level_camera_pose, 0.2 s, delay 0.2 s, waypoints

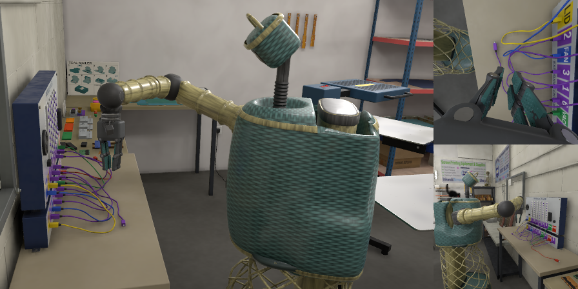R -329 515 1372, 3 99 -16, -99 5 13, 20. Base. Camera 694, 2 30 95, 100 -5 0
R418629593503599484401505513020 B500500500

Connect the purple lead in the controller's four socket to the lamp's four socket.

R429648580504599486403500477020
